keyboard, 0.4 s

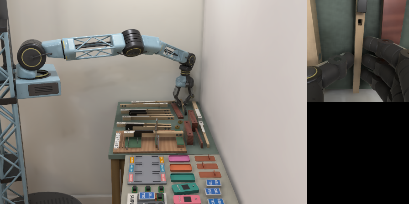R 187 807 2365, -6 100 -1, -100 -6 -4, 10, tips 0 -18 176, 30 15 178, 0 16 178, -30 15 179. Camera 833, 0 32 95, 100 0 0

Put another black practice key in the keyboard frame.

> x10 thumb 0 20 -10 index 0 -10 -4 middle 0 -9 -3 ring 0 -10 -4
